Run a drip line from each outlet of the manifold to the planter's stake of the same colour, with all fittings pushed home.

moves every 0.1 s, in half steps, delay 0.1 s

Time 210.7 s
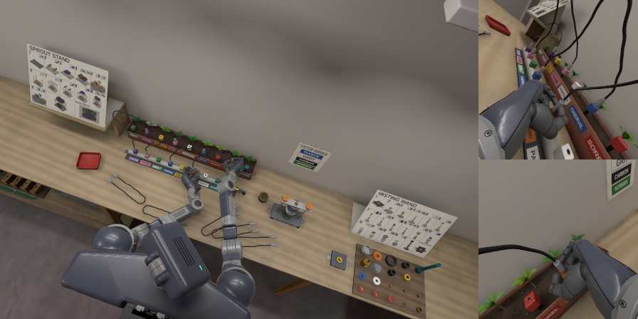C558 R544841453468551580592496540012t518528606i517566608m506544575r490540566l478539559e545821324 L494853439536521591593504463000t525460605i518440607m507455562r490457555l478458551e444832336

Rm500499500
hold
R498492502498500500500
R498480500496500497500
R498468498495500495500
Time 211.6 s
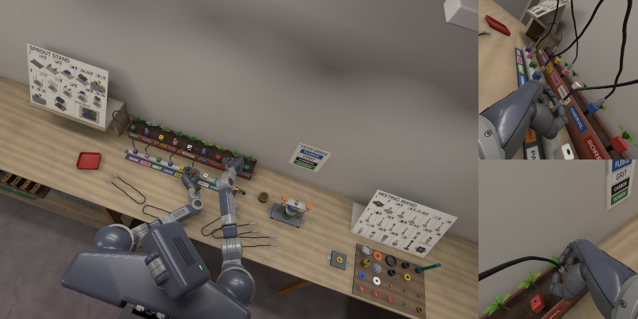C558 R543834452470556578592495539011t518528606i517566608m506543575r490540566l478539559e545820325 L494853439536521591593504463000t525460605i518440607m507455562r490457555l478458551e443832336

Ri500499500
R500502502t500505500i501495500
hold
Ri501495500
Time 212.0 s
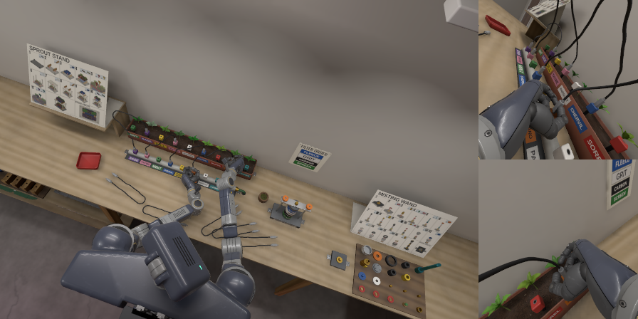C558 R544834452470555578592495539008t518531606i518563608m506543574r490540566l478539559e545820325 L494853439536521591593504463000t525460605i518440607m507455562r490457555l478458551e443832336

Ri500495500
Rt500501500i500495500
Rt500502500i500495500
Rt500503500i501495499
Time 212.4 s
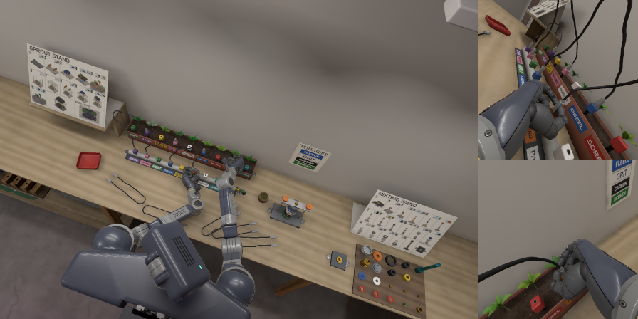C558 R544834452470555578592495539002t518534606i518557608m506543574r490540566l478539559e545820325 L494853439536521591593504463000t525460605i518440607m507455562r490457555l478458551e443832336

Rt500503500i501494499
Rt500503500
Rt500500499i500499499
Rt500503498i500496497m500501498r500500499l501500499
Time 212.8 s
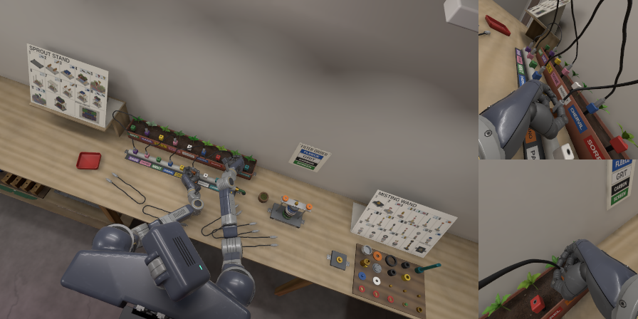C558 R544834452470555578592495539000t518536607i519554609m506543574r490540566l478539559e545820325 L494853439536521591593504463000t525460605i518440607m507455562r490457555l478458551e443832336

Rt500507496i501492495m500500497r500500497l501500497
Rt501509496i502491495m500500497
Rm500500497r500500497l501501497
Rm500500497r500500497l501501497
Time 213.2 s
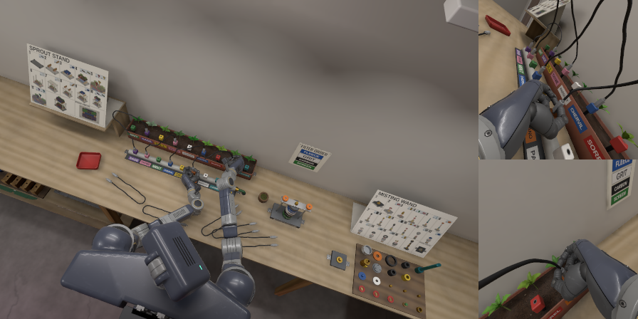C558 R544834452470555578592495539000t518537605i521552607m506543571r490540563l479539556e545820325 L494853439536521591593504463000t525460605i518440607m507455562r490457555l478458551e443832336

Rt501506497i500493496m500500497
Rt500503499i499496498m500500497r500500497l500500498
Rm500500497l500500498
Rm500500497r500501497
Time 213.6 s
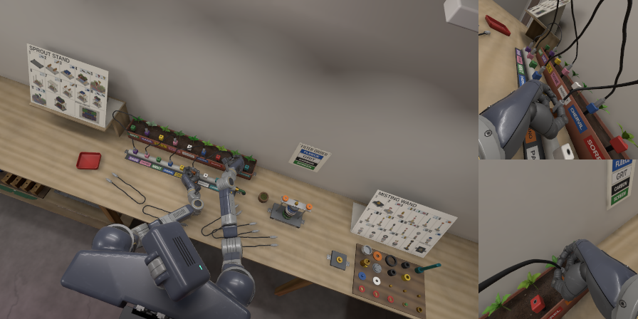C558 R544834452470555578592495539000t517537606i520552608m506543567r490540560l479540554e545820325 L494853439536521591593504463000t525460605i518440607m507455562r490457555l478458551e443832336

Rl500501499
Rm500501498l500501499
Rr500502499l500501499
hold
R502502498
hold
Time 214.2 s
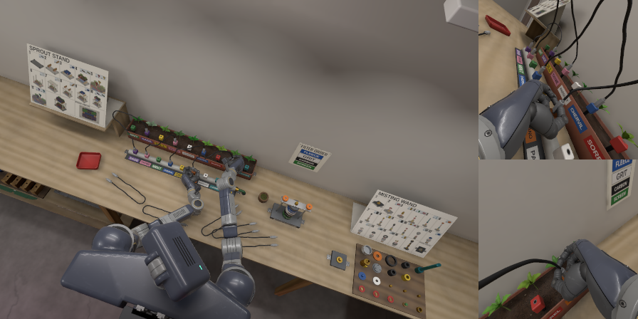C558 R544834452470555578592495539000t517537606i519552608m506544564r490542557l478541552e545820325 L494853439536521591593504463000t525460605i518440607m507455562r490457555l478458551e443832336

hold
hold
R504502499
R509504497t501506497i501494496
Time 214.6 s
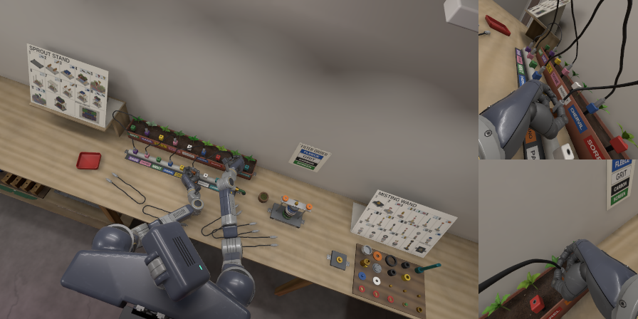C558 R544834451470555578592495539000t517536606i519552608m506544564r490542557l478541551e546820325 L494853439536521591593504463000t525460605i518440607m507455562r490457555l478458551e444832336

R507512497t501508497i501492496
R504522499t501510496i501491495
R502532500t501511495i502489494m500501499r499501499l500501500
R502542500t501513494i502488493 L501524496
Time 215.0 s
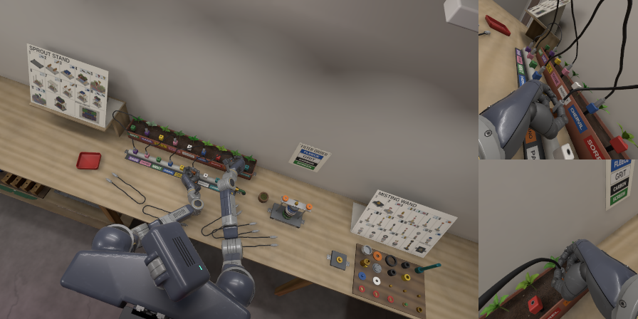C558 R545835451470555578592494540000t518537605i520552607m506544564r490542557l478541551e546821324 L494853439536521591593504463000t525460605i518440607m507455562r490457555l478458551e444831337

R504548499t501512494i501488492
R505556497t501514493i502487491
R505558497t501515492
Rt501516491i503485489
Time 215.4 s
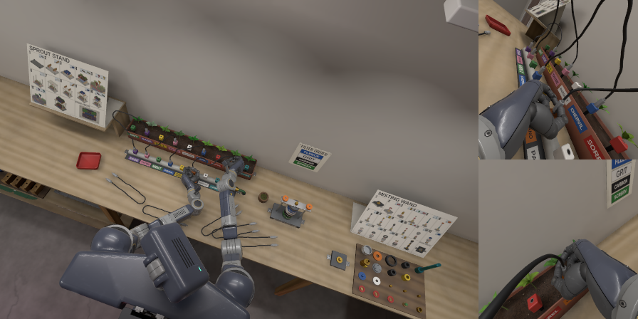C558 R543840452469555578591494540000t519540605i520550607m506545563r489543556l478542551e545821324 L494853439536521591593504463000t525460605i518440607m507455562r490457555l478458551e444832337

hold
Ri503484488l500500499
Rt502517489
L501518496t498485490i504519490
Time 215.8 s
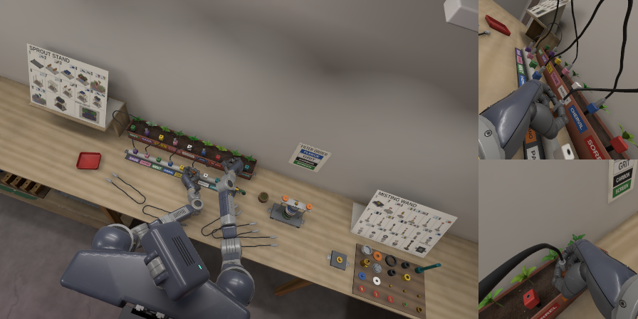C558 R543842452469555578591494540000t518540605i520550608m506545563r489543556l478542551e545821324 L494854439536521591593504463000t525460604i518440607m507455562r490457555l478458551e444832337

Rl501500500 L500506498498500500500t500498499i501503499e495498503
L500500498500502500500t500501500i500499500e493500503
L502498498t500502500i500498500
L502496498t500503500i500497500
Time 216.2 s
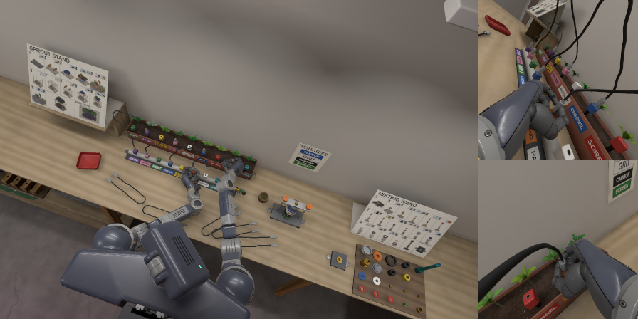C558 R543842452470555578591494540000t518540605i520550608m506545563r489543556l478542551e545821324 L494853439536521591592504462000t526462605i518439608m507455562r490457555l478458551e442832336

L500494498t498508502i499494500m500501502r500501502l500501501
L500494498t495510503i499494500m500501506r500502504l500501503
Lt493507502i499498500m499500507r500502507
Lt495502500m499500506l501501505
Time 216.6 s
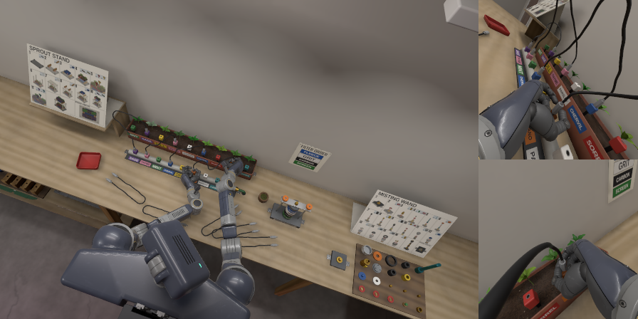C558 R543842452470555578591494540000t518540605i520550608m506545563r489543556l478542551e545821324 L494853439537521591592504462012t522472607i517433608m507456566r490459559l478460553e442832336

Lt497500499m500500506r500500503
Lr500500502l500500503
L501494496494498501500m500500503r500500502l500500502
L501482496481498503500r500500502
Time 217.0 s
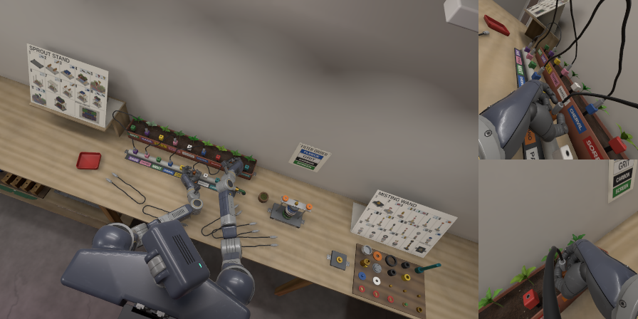C558 R543842452470555578591494540000t518540605i520550608m506545563r489543556l478542551e545821324 L494853439536522591592504462012t518472606i517434608m506456573r490459564l478460557e442832336

L501474494471498505500r500500502
L499474494464498506500l501500501
L503478494471500505500
L503488496
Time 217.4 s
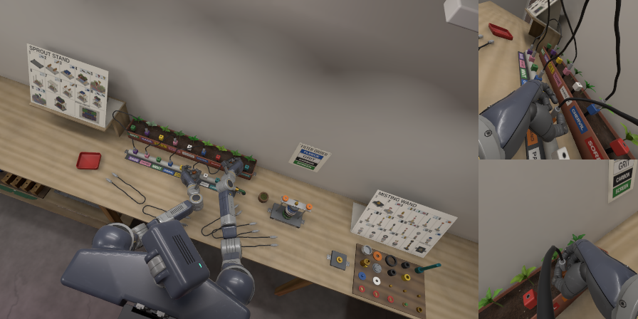C558 R543842452470555578591494540000t518540605i520550608m506545563r489543556l478542551e545821324 L494849438534540585593499463012t518472606i517433608m506456574r490459566l479460559e443832336

hold
Lt499500500
L500498498500500500500t500495500i501505500
Lt500495500
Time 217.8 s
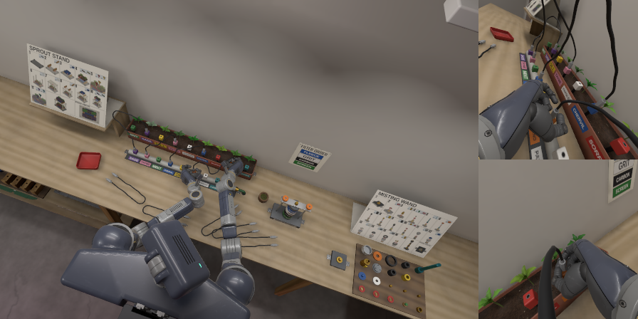C558 R543842452470555578591494540000t518540605i520550608m506545563r489543556l478542551e545821324 L494848438534545582593498463012t518472606i517434608m506456574r490459566l479460559e443832337

Li501505500
Li500505500
Lt500499500i500505500
Lt500498500i501505500
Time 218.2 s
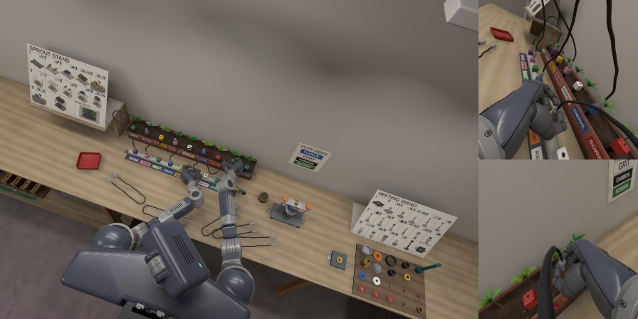C558 R543842452470555578591494540000t518540605i520550608m506545563r489543556l478542551e545821324 L494848438534545582593497463003t518467606i518441608m506456574r490459566l479460559e443832336

Lt500497500i501505500
Lt500497500i501505500
Lt500497500i500505500
Lt500500499i500502499
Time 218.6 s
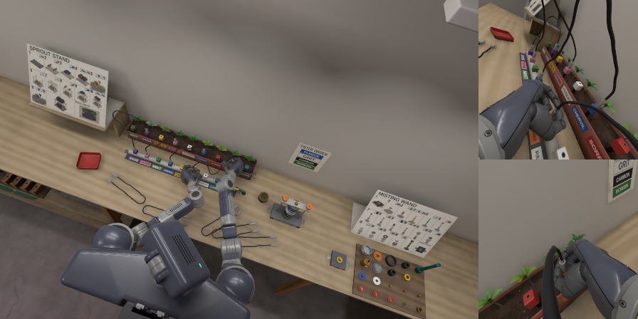C558 R543842452470555578591494540000t518540605i520550608m506545563r489543556l478542551e545821324 L494848438534545582593498463000t518465607i519446608m506456574r490459566l479460559e443832336

Lt500495497i501505497m500500498r500500498l500500499
Lt501491495i502509494m500500497r500500497l500500497
Lt501490495i502510494m500500497r500500497
Lm500500497r500500497l501500498
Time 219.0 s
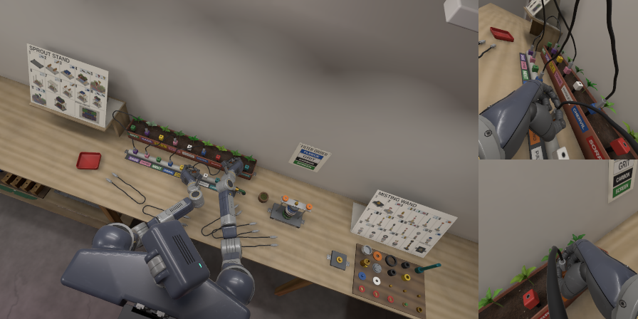C558 R543842452470555578591494540000t518540605i520550608m506545563r489543556l478542551e545821324 L494848438534545582593498463000t518464606i520447608m506456571r490460563l479460557e443832336

Lt500493497i500506496m500500497r500500497l501499498
Lt500495498i501505497m500500497r500500497l500499498
Lm500500497r500500497l500500498
Lm500500497r500499497l500500498
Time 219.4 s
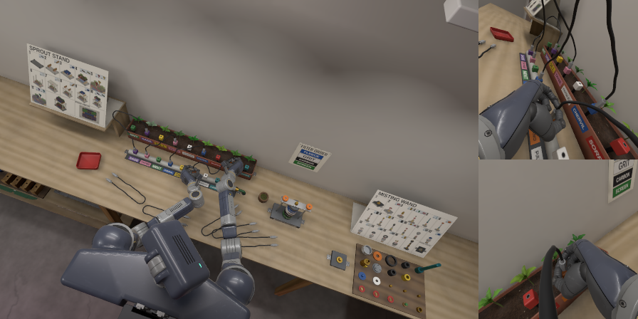C558 R543842452470555578591494540000t518540605i520550608m506545563r489543556l478542551e545821324 L494848438534545582593498463000t518464606i519447608m506456568r490460560l479459554e443832336

Lm500500497l500499498
Lt500494497i501506497m500500497r500499498l500499498
L506500499t501491496i502509495m500499498
L508500503t501488494i502511493r499499499
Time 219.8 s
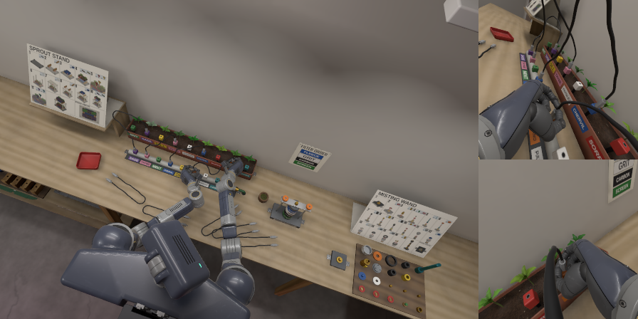C558 R543842452470555578591494540000t518540605i520550608m506545563r489543556l478542551e545821324 L494848438534545582593498463000t518464606i519447608m506456564r490459557l478459552e443832336

L506504503m500499499
L504512501i502512493r500499499
L502520498t501487493i502513492r500499499
Rt502517489 L501528496t501485492i502515491
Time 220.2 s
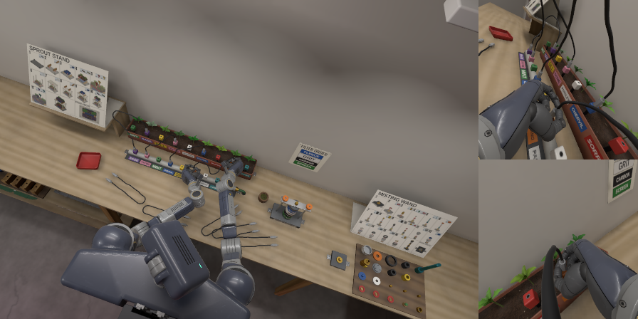C558 R543842452469555578591494540000t518540606i520550608m506545563r489543556l478542551e545821324 L495848439534544583593498463000t518464605i520447607m506455563r490457556l478459551e444831338

L501534496t501483491i503516490
L501542494
R512512492 L501542492i503516490
L501534492
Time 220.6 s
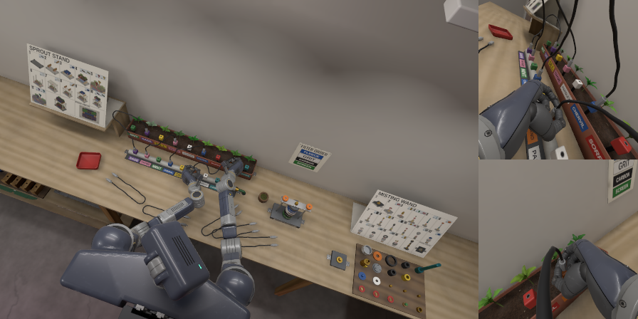C558 R543842452469555578591494540000t518541606i520550608m506545563r489543556l478542551e545821324 L494850440534544583593498463000t519463604i519447606m506455563r490457556l478459551e444831338

hold
Lt501484492
Ri504484487
R507508495t502513492i503488490m500499501r500499501l500499501
R502504498498500500500t500502497i500500496m500499505r500500503l501498504
R500500500500500500500t499491501i498513500m500500506r501498508l501499505
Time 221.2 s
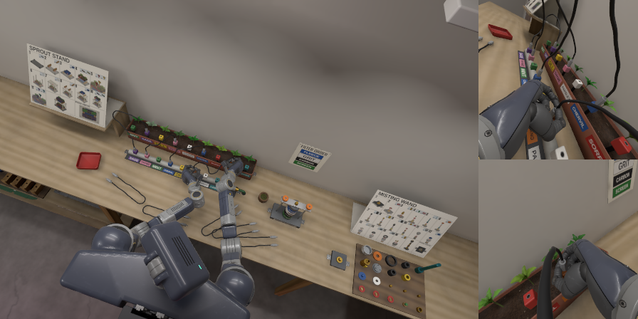C558 R543842452470556577591494540000t518540606i519550608m506545564r490543557l478541551e545821325 L494850440534544583593498463000t519463604i520447606m506455563r490457556l478459551e444831338

Rt499487503i498516500m500499509r500499505l501499505
R504498499i498515500m500499509 Li503516491
R502494500t500495500r500500502l500500502
Ri500501500l500500502
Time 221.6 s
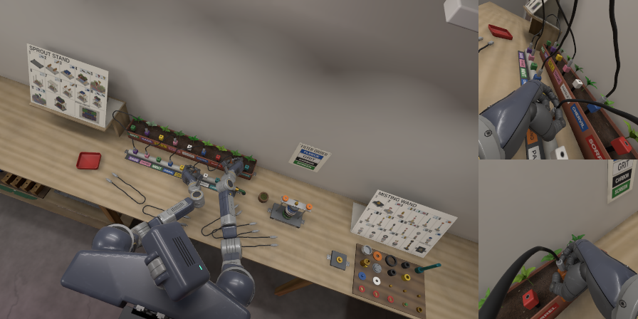C558 R544841452470556577592494540012t517528608i517568607m506543574r490541563l479540557e545821324 L494850440534544583593498463000t519463604i520447606m506455563r490457556l478459551e444831338

Rr500500502
Rr500499501
Ri500499500r500499501l500499501
Rr500499501
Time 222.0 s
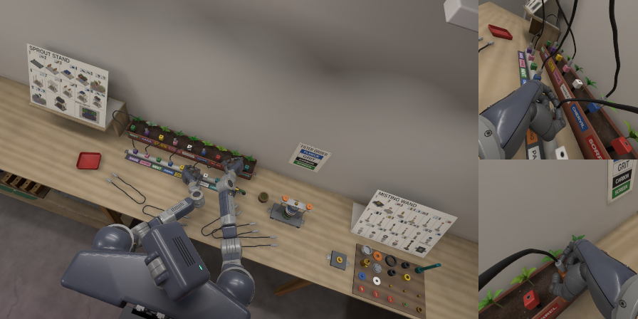C558 R544841452470555578592494540012t517528606i517567608m506543574r490541565l478540559e545821325 L494850440534544583593498463000t519463604i519447606m506455563r490457556l478459551e444831338

hold
hold
R498498502l501500500
hold
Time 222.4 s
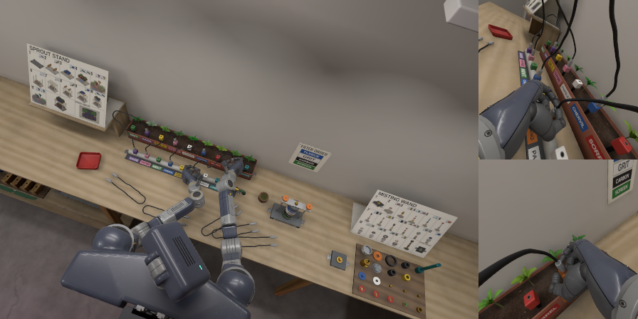C558 R544841452470555578592494540012t517528606i517566608m506543574r490540566l478539559e545821325 L494850440534544583593498463000t519463604i519447606m506455563r490457556l478459551e444831338

hold
hold
Rm499500500
hold
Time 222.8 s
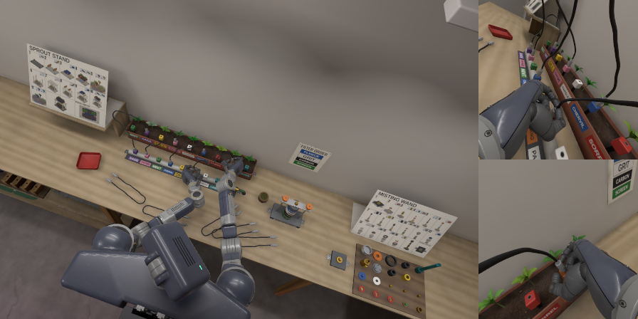C558 R543840452470555578591494540012t517528606i517566608m506543574r490540566l479539559e545821325 L494850440534544583593498463000t519463604i519447606m506455563r490457556l478459551e444831338

R500490500
R500478498
R503474496498500498500
R503476496
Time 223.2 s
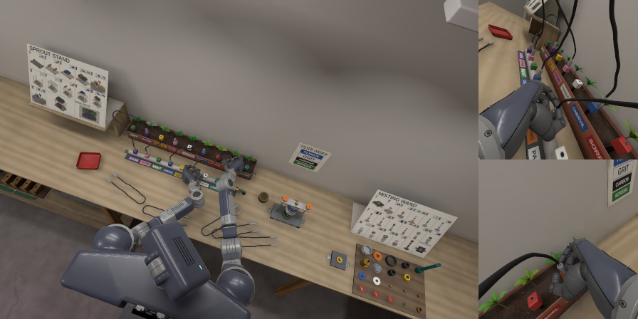C558 R543836452470556577591494540012t517528606i517566608m505543574r490540566l479539559e545821325 L494850440534544583593498463000t519463604i519447606m506455563r490457556l478459551e444831338

R500484498m501500500
hold
hold
Rt500503500i500497500
Rt500505500i500495500
